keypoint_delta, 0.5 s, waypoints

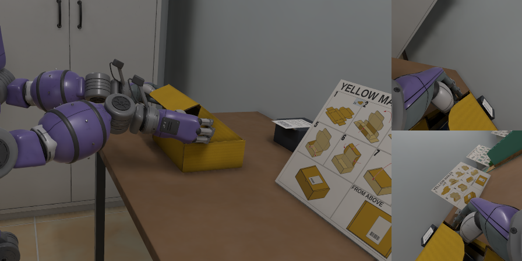R 49 288 961, 59 21 78, 79 5 -61, 7, tips 14 34 124, 22 54 125, 4 57 128, -13 57 123. L -41 287 1178, 97 22 -13, -12 -5 -99, 7, tips 13 -33 124, 23 -54 126, 5 -56 126, -12 -56 122. Base. Camera 1172, 3 31 95, 100 -8 0

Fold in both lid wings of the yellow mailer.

R505503499479501514509503493t499492500i500513500m500510499r500510500 L503503504495501475502504513t500509500i499486499m500490499r500490501 B501500500
